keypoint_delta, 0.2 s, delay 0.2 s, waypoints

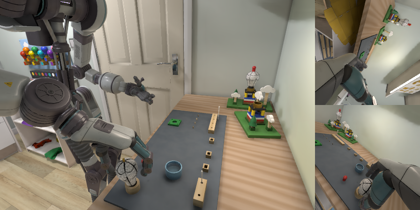R -107 325 339, 10 99 4, 99 -9 -9, 76, tips 22 10 153, 34 107 155, 9 107 155. L -96 269 869, 10 -62 -77, -60 -66 45, 119, tips 21 14 152, 30 -130 154, 6 -130 154. Base. Camera 415, -3 40 92, 100 7 0

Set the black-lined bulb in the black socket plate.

R500500500511499499489501500t500505500i500493500m500493500 L500500500t500500500 B500500500
